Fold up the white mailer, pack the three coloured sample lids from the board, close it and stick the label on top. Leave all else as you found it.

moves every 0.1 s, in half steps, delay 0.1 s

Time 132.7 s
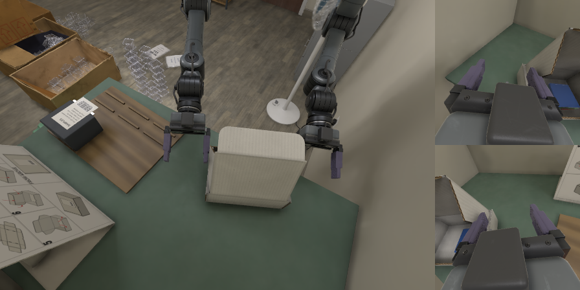C559 R493622308499531405400500501094e487591450 L583623302486531406401500515094e623590436

Re419494488
Re420490484
Re423488476
Re426486473
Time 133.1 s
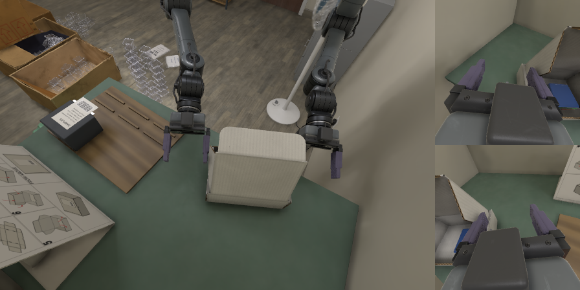C559 R492622308499531405400500501094e470589446 L583623302486531406401500515094e623590436

Re430482468
Re433480464
Re438478461
Re442476459
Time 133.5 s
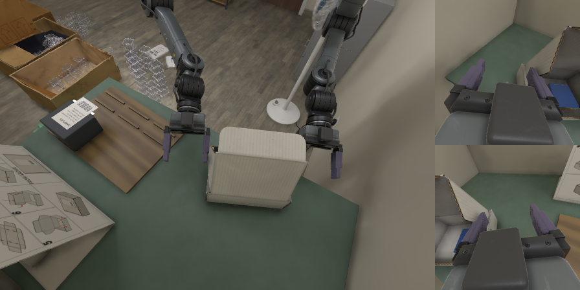C559 R492622308499531405400500501094e455584438 L583623302486531406401500515094e623590436

Re447474456
Re452474453
R502500500500500500460e458474454
R498484514500500500460e461474476 L498504501502504499500
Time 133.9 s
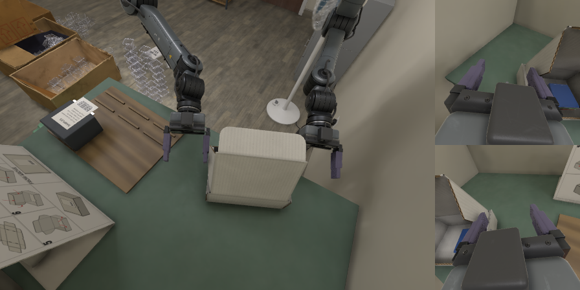C559 R492622309499531405400500501094e445579428 L583623302486531406401500515094e623590436

R494460533500500500460e463474509 L497508505507508498500
R501438546501498502500 L498512508509508498500
R511424548501496504465 L498512510509510498500
R520430536504486517500 L498512508509510498500
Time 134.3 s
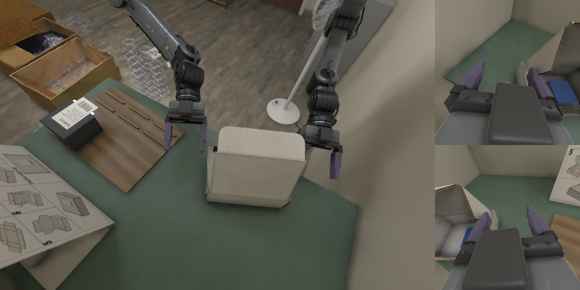C559 R492612316500532405400499500066e437573432 L582624303482535408402500520094e626590436

R528446521508472533500 L499512506509510496500
R532454510510464542500 L497510505509510496500
R538456505511462544500 L494510507509510498500
R545458503511462544500 L496512507509510498500
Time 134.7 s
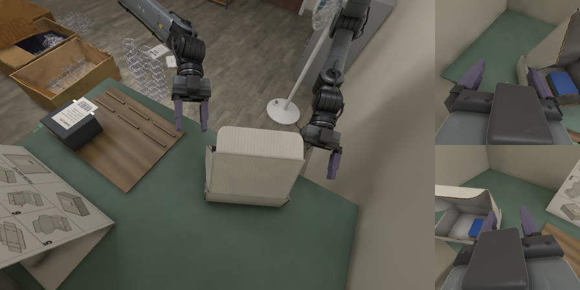C559 R499600321511538408406475479052e428565429 L581627304476542413404501527094e630589434

R549460500511462544500 L498512508509510498500
R550462496511462544500 L499508506507508498500
R549464494512462542500e487472437
R545470493511464538500e492466424
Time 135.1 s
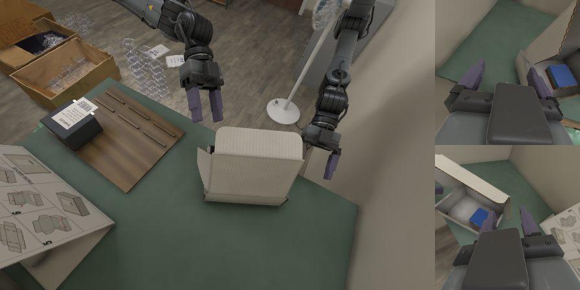C559 R509591321521551416429449451052e425559418 L581629306471547417406500533094e633589433

R542478488510468534500e502468412
R543482484511472530500e520472398
R554484473512472526500e542474376
R564484460515470522500e564480370
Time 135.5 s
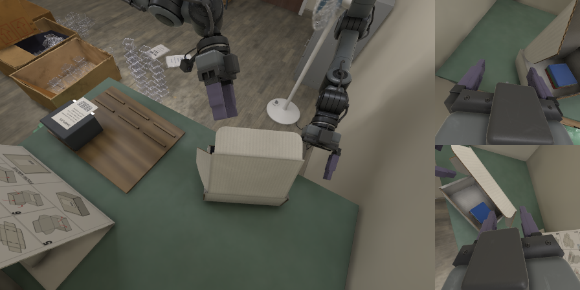C559 R519586318525562426457438434052e429553396 L581629306471547417406500533094e633589433

R570488454517470521500e581484376
R572492450518472519500e582472387
R563496454514474518500e573466407 L500500500
R549498461511478515500
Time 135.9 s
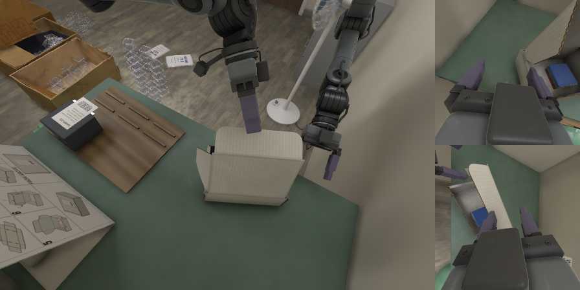C559 R535583308529573439483441421052e446547373 L581629306471547417406500533094e633589433

R533500477508486508500
R515498491
hold
R500500500500500500500
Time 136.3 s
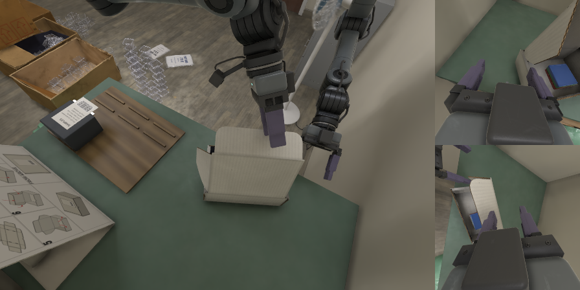C559 R540583304530578445493444417052e451545368 L581629306471547417406500533094e633589433

hold
R487502501502496500500 L495500505
R461504500506492500500 L481500512500498500500
R432506501510488501500 L476504513500496500500
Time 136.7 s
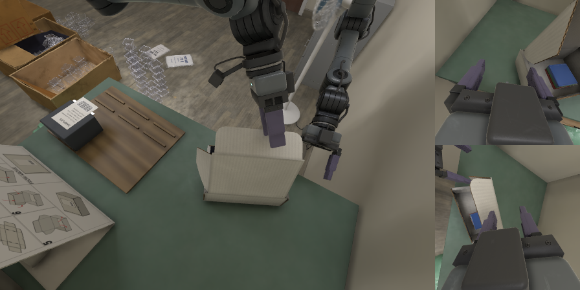C559 R538584304531579447495445417052e448545370 L580629306471547416406501533094e632589434

R415508501514484502500 L486510507
R409510502516480500500 L498512501
R407512501516480500500 L502512499
R407522501518478501500e452460525 L502516500
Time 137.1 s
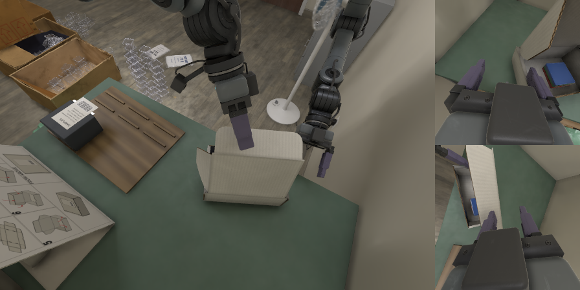C559 R520585304537584459506454411052e436541377 L578631307472547416405501532094e630590435

R411536500521476499500e466460514 L501520504
R422552497519480499500 L500526508502500500500
R443574496515484498500 L499530512
R462584495513486499500 L498532514
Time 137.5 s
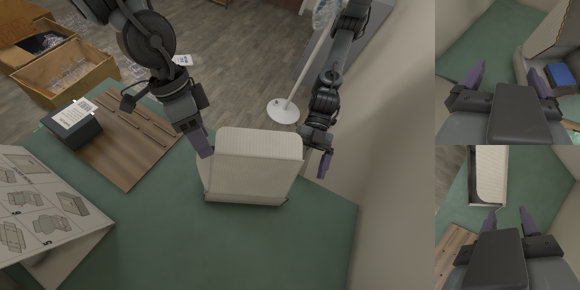C559 R502595303542588478521467408052e432537379 L578632307471544415405498531094e630589435

R477580494511488499500
R486568497506492500500 L499530512
R492556498504494499500
R494538500504496499500
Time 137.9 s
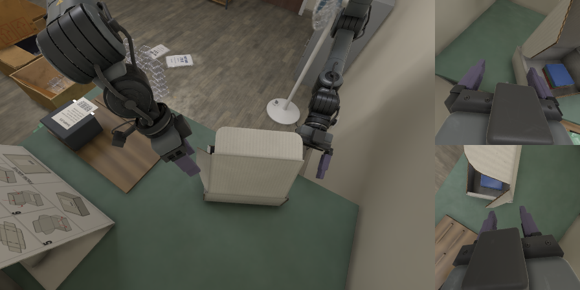C559 R497611301545589487528473408052e437541376 L578632308470543415405496531094e630589436

hold
R497504503
hold
hold
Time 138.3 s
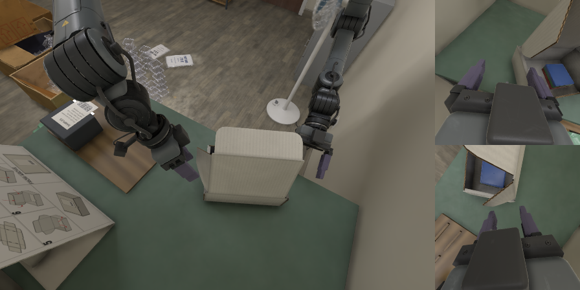C559 R497615301545588489529474408052e438541375 L578632308470543415405496531094e630589436

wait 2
R497500505
hold
R497500505
hold
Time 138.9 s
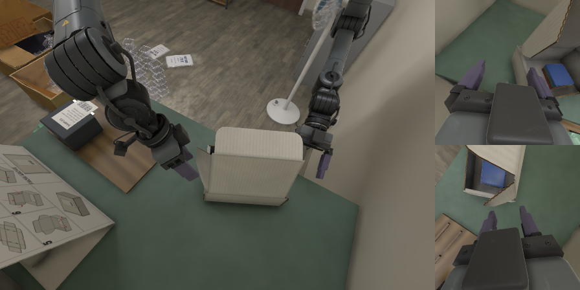C559 R497614301545589489529474408052e438541375 L578632308470543415405496531094e630589436

hold
R512500503
R526500503500498500500
R530504505
R522504510
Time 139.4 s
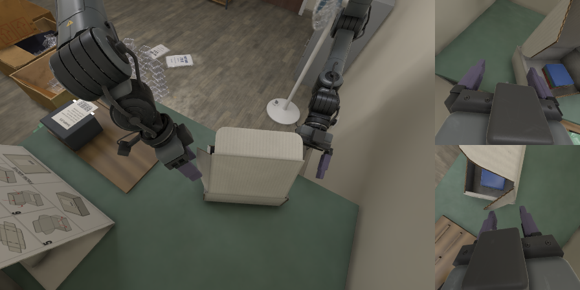C559 R501614301545588489530474408052e440542374 L578632308470543415405496531094e630589436

R519506513
R519504513
R518504511
R517502506
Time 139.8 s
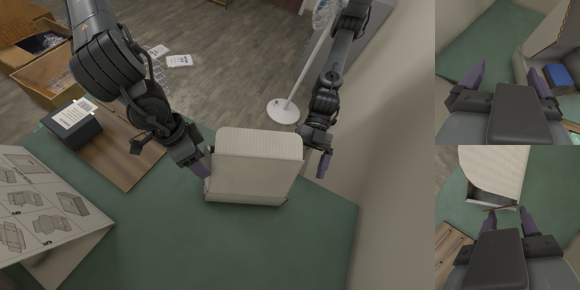C559 R505615303545589489530474408052e440543375 L578632308470543415405496531094e630589436

R517502504
R517504506
R511508515
R504510524
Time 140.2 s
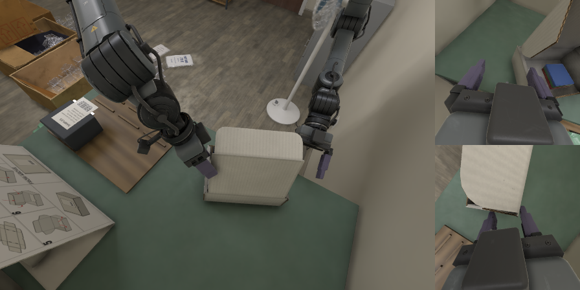C559 R509616303545589489530474408052e441544375 L578632307470543415405496531093e630589436

R502514532
R502520533
R503526538
R501534544
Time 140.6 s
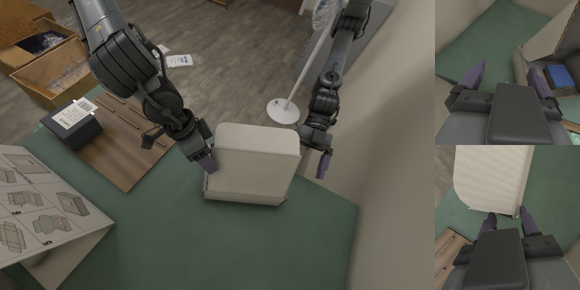C559 R509617307545588488529473408053e438546378 L578632307470543415405496531094e630589436

R500538541
R498540539
R497542536
R496544538
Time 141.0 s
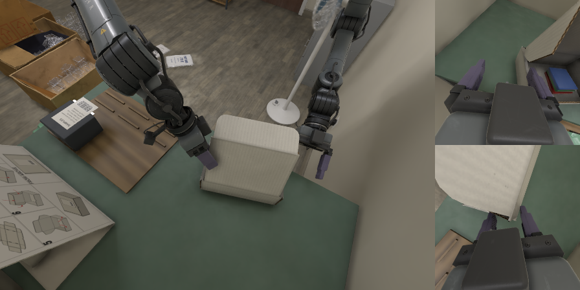C559 R508622312546588487529471409053e436549383 L577632307470543415405496531094e630589436

R496538532
R497522520
R496504509
R494488500
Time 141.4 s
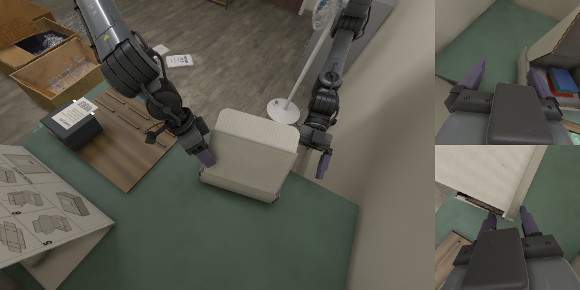C559 R508625315546588488529472408053e436549384 L577632307470543415405496531094e630589436

R495476486
R496470474
R497472470
R498474475
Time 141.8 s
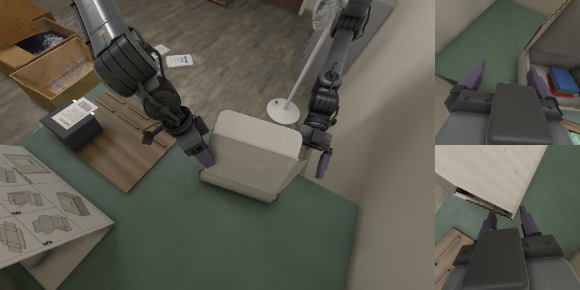C559 R507620311545588489530474408052e437547379 L578632308470543415405496531094e630589436

R496460483500502502500
R495442495498504501500
R492424498496504501500
R491414502496506501500
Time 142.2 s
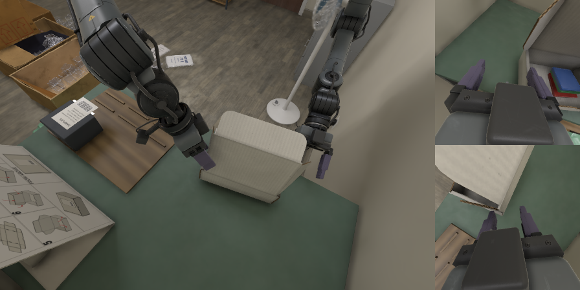C559 R506610308544589488529473408052e436542378 L578632308470543415405496531094e630589436

R500408500496506501500e476450498
R512410501494508500500e479444493
R539428502487516501500
R569454505479524501500
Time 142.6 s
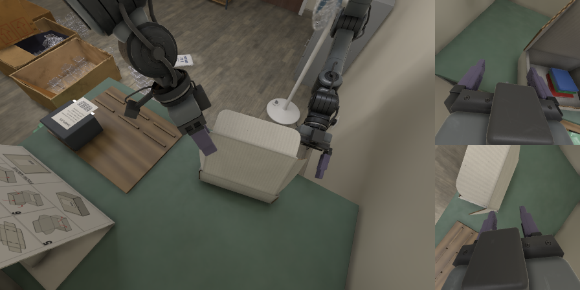C559 R508590307542588480523468408052e432533377 L577632308470543415405496531094e630589436

R589476506478526498500
R592490505478526498500
R583496505479522501500
R575498507482520499500
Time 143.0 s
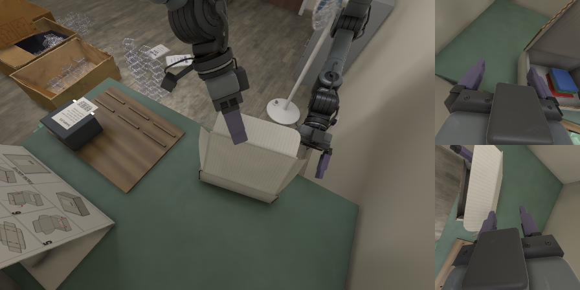C559 R527585308537583458505453412052e439538373 L577632308470543415405496531094e630589436

R561498505485516500500
R544500505490512499500
R524500504494506500500
hold
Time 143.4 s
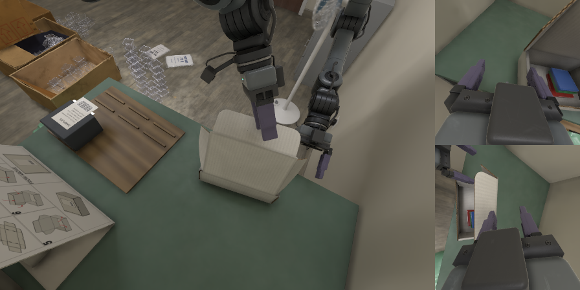C559 R538584308532578446496444417052e446541369 L577632308470543415405496531094e630589436

R500500502500500500500
R498500501
hold
hold
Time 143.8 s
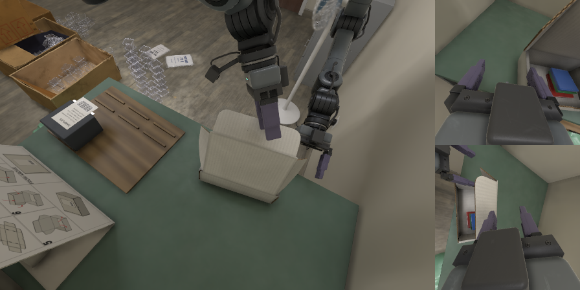C559 R539584308531578445496444417052e446541369 L577632308470543415405496531094e630589436

R499504504
hold
hold
R500502502
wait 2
R485504527502506478500 L505514505
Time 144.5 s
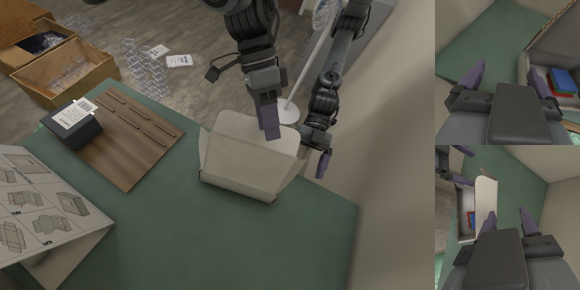C559 R539584308531578445496444417052e446541369 L577632308470543415405496531094e630589436

R467504549503510455500 L506502501
R455504563503512447500e395524630 L510496501
R458498561502514443500e404510643 L519494497498502493500
R458496560503514441500e417498648 L531492491495502497500
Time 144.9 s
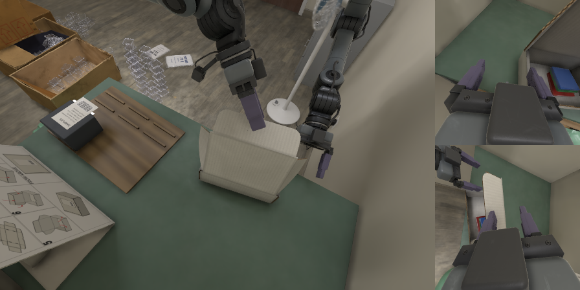C559 R531585318550566444472451417052e426546394 L579631308471546416405498532094e632589435

R456498561501514440540e433484642 L533492494496502499500
R452498560500514442540 L533488492496502501500
R451498556500514442540 L534484486493502502500
R451504547500516442540 L529480476491502502500
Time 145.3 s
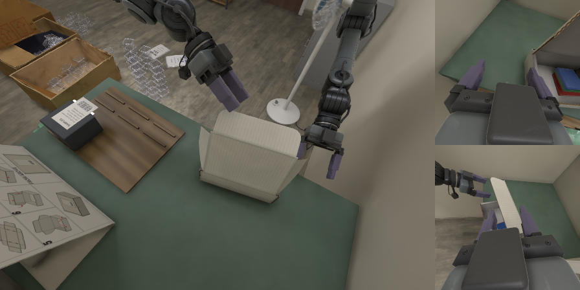C559 R521584331567542439446471421060e414541421 L586629306470543415406500533094e638588435

R447512538501520449527 L519476468491502502500
R442522525500536467500 L502472461493502504500
R441530512502552486500 L490472458493504504500
R443538506504558493500 L485476461493504502500
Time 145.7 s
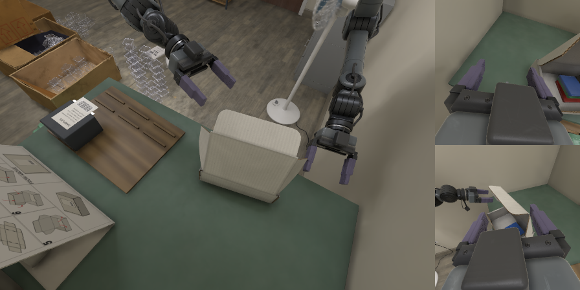C559 R509588338562523425424491435094e412540433 L589623299467537413406499535094e639588429

R440544501505560495500 L484478465494502500500
R436548498505560497500 L483480469495502503500
R436550498505560495500 L487482472495502503500
R441548497505560495500e563588518 L490484475496500501500
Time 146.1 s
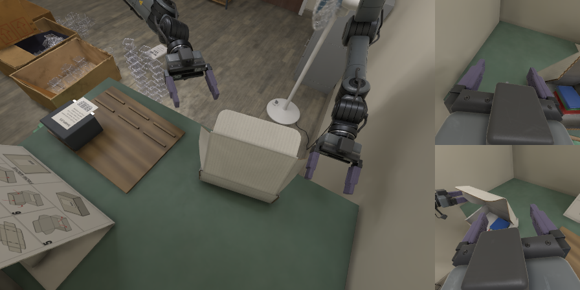C559 R496597338525524406404496473094e420554439 L585618291465532412407499537094e637589423

R441546495505560495500 L491486477496500501500
R445546488507558498500 L490488481
R453546476507552498500 L494490484498502501500
R464544454503532497500 L498496491
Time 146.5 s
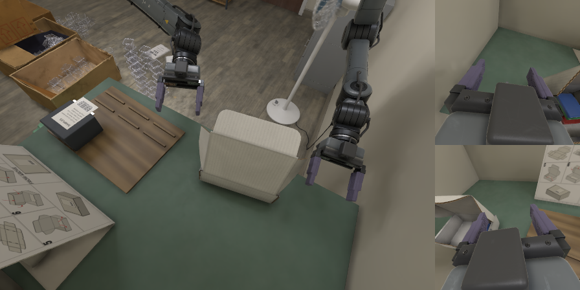C559 R484607335485528405401499516094e436572440 L583615287464530411407500537094e635589419

R473540435 L501498496
R481530435
R490520448
R501510473502500500500e503504478
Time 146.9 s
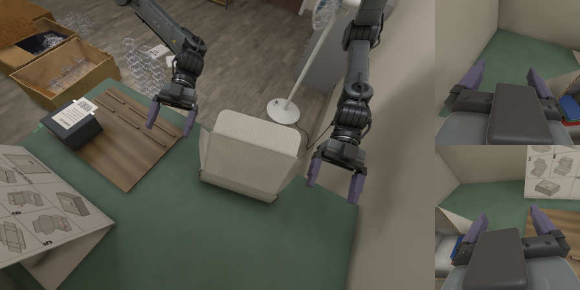C559 R479614323476529407403500525094e441576434 L583615286464529411407500538094e635589418

R500504494
hold
hold
L500500500
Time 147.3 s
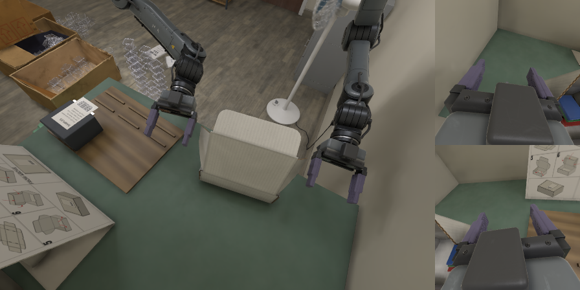C559 R478615321476529407403500525094e441576432 L583615286464529411407500538094e635590418

hold
R500498498
R503498497
hold
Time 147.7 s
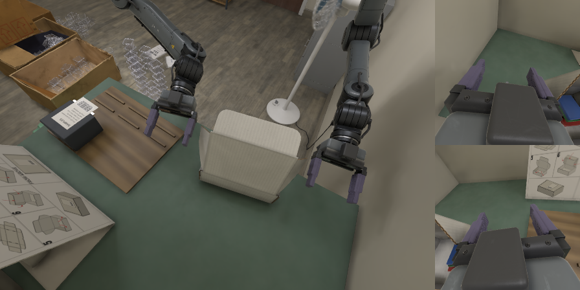C559 R479615320476529407403500525094e441576432 L583615286464529411407500538094e635590418

hold
hold
R512500493 L486500505500498500500
R524498486 L474500512
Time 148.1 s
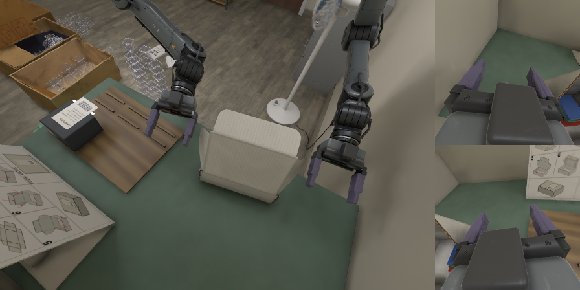C559 R480615320476529407403500525094e442577432 L582615286464529411407500537094e634590419

R532500489500498500500 L470502519
R535502499 L473502524
R538500504 L471500526
R539496502 L471496524
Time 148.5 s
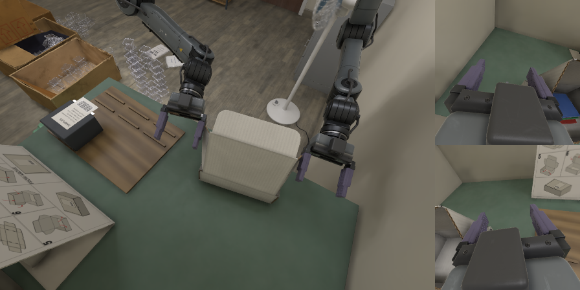C559 R487615319477529407403500524094e447581430 L576615291465529411407500537094e631591422

R538492497 L468492521
R534488496 L468490519
R521492497 L481494512
hold
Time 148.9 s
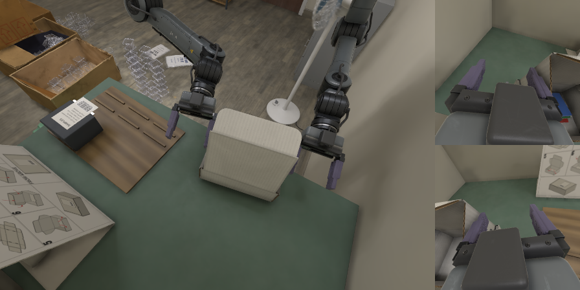C559 R493613319476529407403499525093e453583429 L571614294466529411407500536093e628591425

hold
R513508507 L491506512
R516516517e503502505 L494516523
R520522528e504502509 L498522532
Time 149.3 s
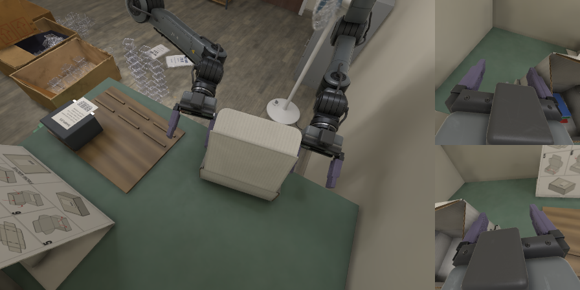C559 R494615320476529407403500525093e453584430 L572615296466529410406500535092e629591427

R521526532e507502514 L499528537
R522534535 L500536539
R522538535 L500540539
R521542530 L499544537
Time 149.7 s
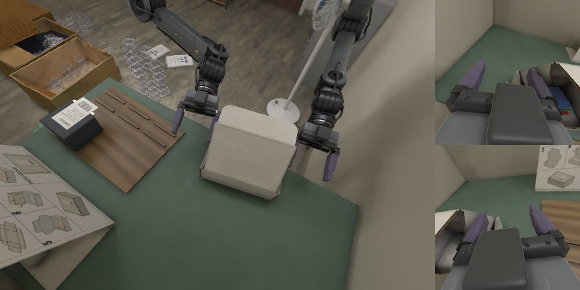C559 R496620327476528407403501525092e455584434 L574620303466528410407499536092e631589433

R520544528 L498546532
R519544523 L497544528
R516538517 L494538523
R514526510 L492524515
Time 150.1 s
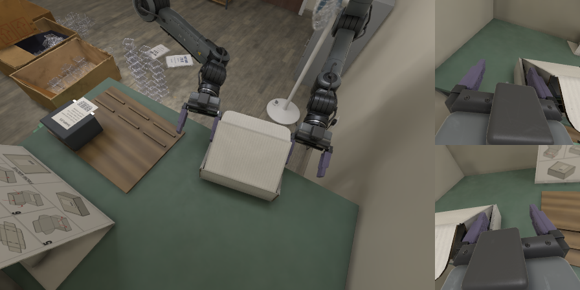C559 R498628333476528407403501525093e457585437 L576628308465528410407499536093e631589436

hold
hold
hold
R502492499 L496492499
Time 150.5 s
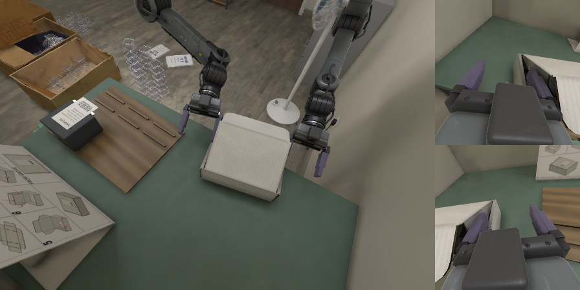C559 R498629333477529407403500524093e458586437 L575629309465529411407499537093e632589436

R499484496 L499484496
R494478492 L500478492
R490478491 L501478488
R487482493 L505480487
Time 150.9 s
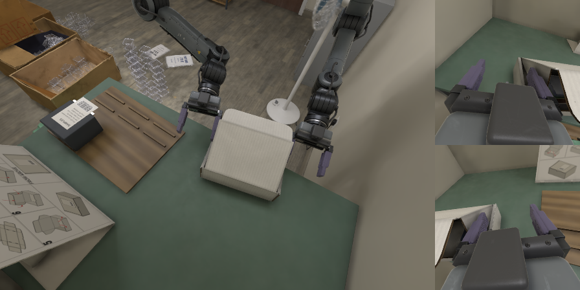C559 R497625332477529407403500524094e455585437 L576625307465529411407500537094e632589436

R485484494 L510484486
R480488497 L514488485
R479492501e478490497 L516492487
R485496502 L512494493
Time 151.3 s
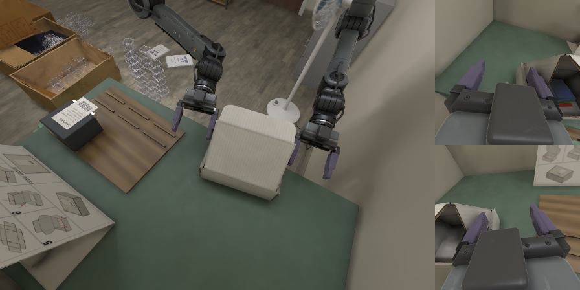C559 R493622331477529407403500524094e451583436 L578623304464529411407500537094e634589434

L505498497
hold
hold
R494476517500500500460 L499506504503504497500
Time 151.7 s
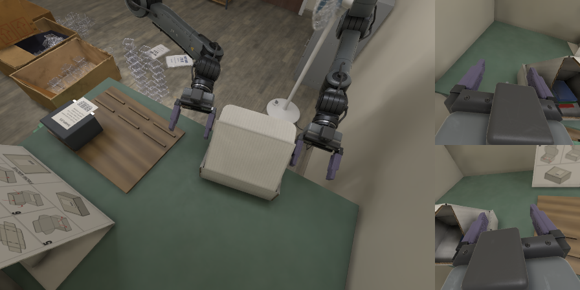C559 R493622331477529407403500524094e451582436 L579622304465529411407500537094e635589434

R491448535500500500460e485488535 L499510506507508496500
R499428543500500500460e501492562 L496512507509510496500
R512418542500498502500e509496562 L498512508509510496500
R524428529500482516500e483484535 L499512506510512494500
